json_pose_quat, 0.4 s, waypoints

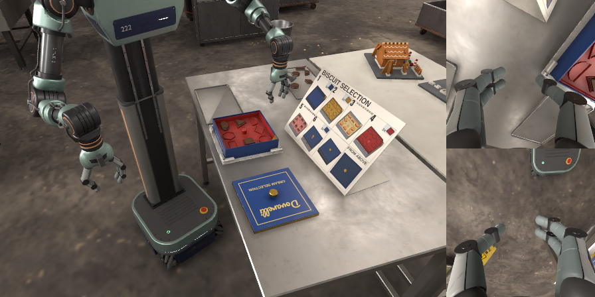R 402 -340 154, 0 0 -100, 0 100 0, 50, tips 0 -34 145, 12 33 146, -12 33 146. L 323 462 102, -1 0 -100, 6 -100 0, 50, tips 0 34 145, 12 -33 147, -12 -33 147. Base. Camera 1137 -426 822, -62 44 -65, 60 80 -4
{"right": {"position": [0.402, -0.340, 0.154], "rotation": [0.001, 0.000, -1.000, 0.000], "gripper": 0.050, "thumb": [0.000, -0.034, 0.145], "index": [0.012, 0.033, 0.146], "middle": [-0.012, 0.033, 0.146]}, "left": {"position": [0.323, 0.462, 0.102], "rotation": [0.002, -0.999, -0.032, 0.003], "gripper": 0.050, "thumb": [0.000, 0.034, 0.145], "index": [0.012, -0.033, 0.147], "middle": [-0.012, -0.033, 0.147]}, "base": [0.000, 0.000, 0.000]}

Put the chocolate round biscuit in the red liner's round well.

{"right": {"gripper": 0.049}, "left": {"position": [0.292, 0.605, 0.071], "rotation": [0.000, -0.980, -0.201, -0.001]}}
